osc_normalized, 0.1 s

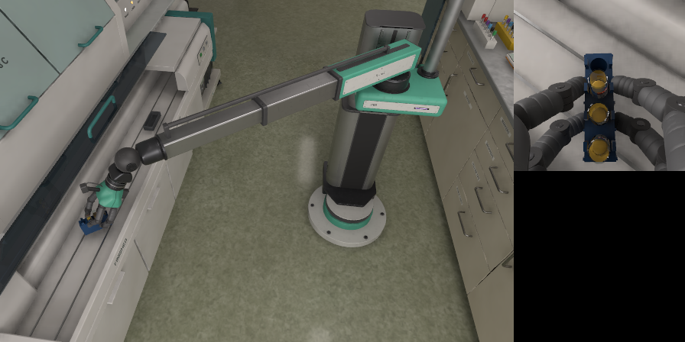R 820 -965 59, 39 -50 -77, -79 -61 0, 17, tips 18 -16 146, 18 17 146, -18 17 146, -18 -16 146. Camera 1388 -372 990, -67 -9 -74, -14 99 0

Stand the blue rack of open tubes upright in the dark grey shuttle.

[0.000, 0.000, 0.009, 0.000, 0.000, 0.000, 0.97, 0.000, 0.000, 0.000, 0.000, 0.000, 0.000, 0.000, 0.000, 0.000, 0.000, 0.000, 0.000]
